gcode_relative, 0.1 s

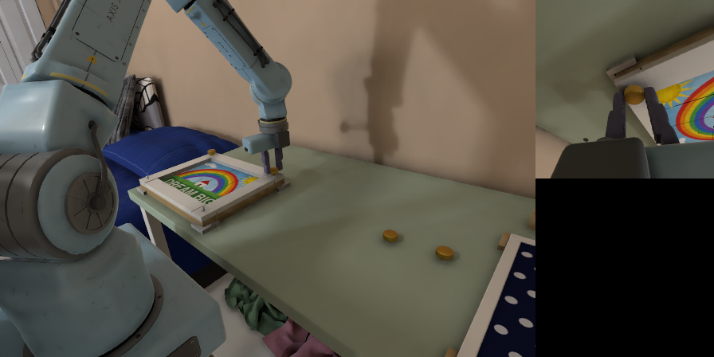R 521 109 56, 0 1 -100, -97 25 0, 23. Base. Camera 46 -381 341, 60 67 -42, 71 -70 -10

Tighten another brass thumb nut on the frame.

G91 G1 X-1.3 Y-1.9 Z0.0 A-0.2 B0.1 C-12.0 S18.4
